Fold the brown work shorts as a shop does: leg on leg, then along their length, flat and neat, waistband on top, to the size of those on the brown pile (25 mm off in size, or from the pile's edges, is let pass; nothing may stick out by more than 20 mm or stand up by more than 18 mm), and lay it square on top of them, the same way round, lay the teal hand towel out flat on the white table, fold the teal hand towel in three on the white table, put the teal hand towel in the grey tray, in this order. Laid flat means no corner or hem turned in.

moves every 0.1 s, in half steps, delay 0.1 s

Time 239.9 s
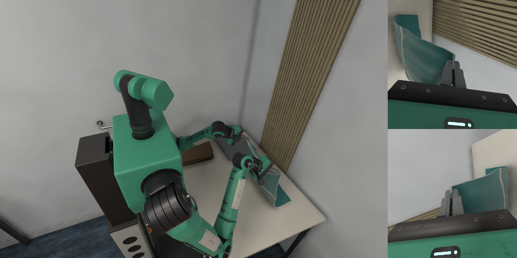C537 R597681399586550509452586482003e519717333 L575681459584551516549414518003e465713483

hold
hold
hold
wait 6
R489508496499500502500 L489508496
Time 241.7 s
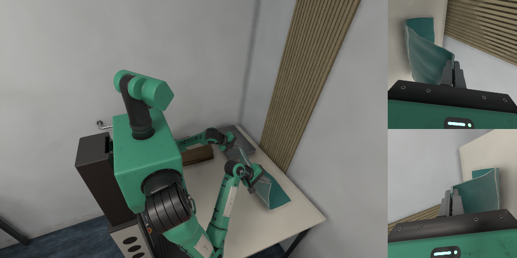C537 R586693395583555509447583481003e508722325 L563693455582556515553417519003e452717482

R454550484498500508500 L452548483496500507500
R451552482496500507500 L450552483498500508500
R451552482496500507500 L450554483498500508500
R451554482498500508500 L450556483498500508500e436506487
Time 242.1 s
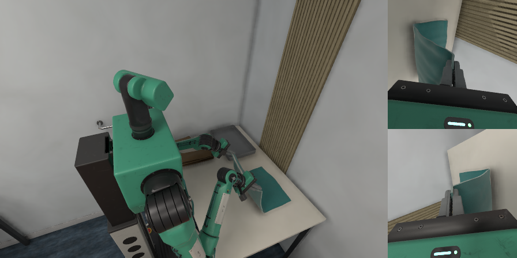C537 R576704391580559507443580479003e497724318 L553704452579560514557420521003e439719481

R450558479498500508500 L450558483498500508500
R447560480498500508500 L449558481498500508500
R446560481498500508500 L447560480498500508500
R447562480496500507500 L447562480496500507500
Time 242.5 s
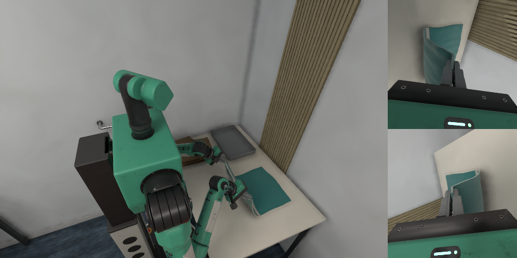C537 R565717387577564507439576477003e486725310 L543717448576564513561424522003e425719479

R447564480497500505500 L446564481498500508500
R447564480499500506500 L448566482499500506500
R449564481498500508500 L449566481499500506500
R451564482498500508500 L449564481496500507500
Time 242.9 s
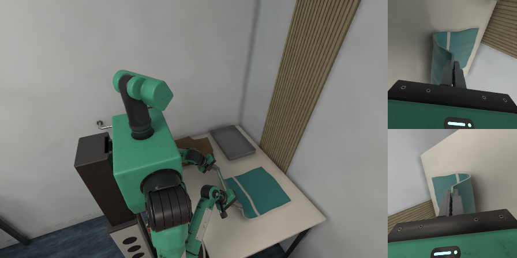C537 R554731383574567505436573476003e475724300 L531731444572568512565427523003e411717478

R452562480499500506500 L451562482496500507500
R452556483499500506500 L452556483499500506500
R456552485496500507500 L455552482499500506500
R459546484497500505500 L460546485497500505500
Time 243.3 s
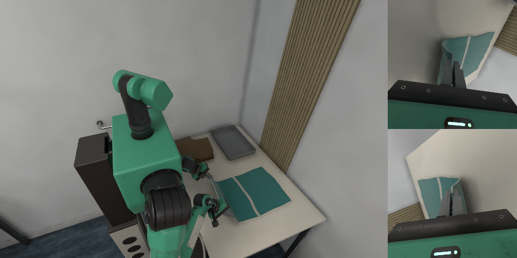C537 R543745379571571504432569475003e466721293 L521745440569571511568431525003e400715476

R462542486499500506500 L464542487499500506500
R467536486 L466536488499500506500
R468530487498500503500 L467532489
R470528488 L470528488499500502500
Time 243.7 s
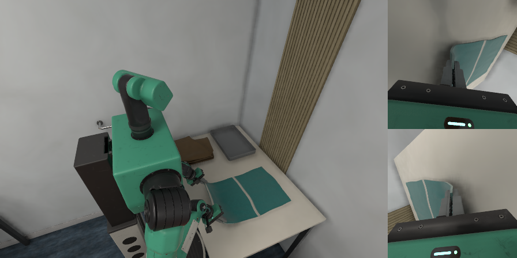C537 R535755376568573503430566474003e460719289 L513755437566574510571434526003e393712474

R474526490 L472524489
R477520492499500502500 L477520492499500502500
R479518493 L479518493498500503500
R483514493501500503500 L483514493
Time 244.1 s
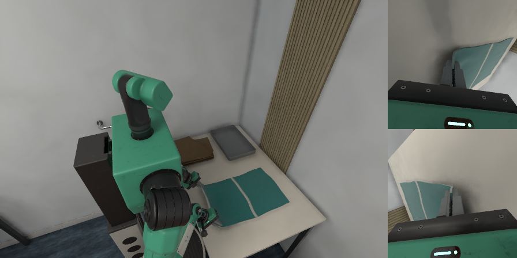C537 R530760374567574502429565474003e457717287 L507760435566575509571435526003e389711472

R487510495501500503500 L487512495
R493506496499500502500
R497502498 L497500498
hold
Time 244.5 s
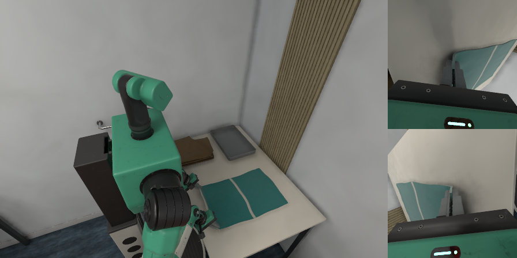C537 R527763373566575502428564473003e455716286 L504763434565576509572435526003e387710472

hold
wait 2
R500500500 L502500501
R502500501
hold
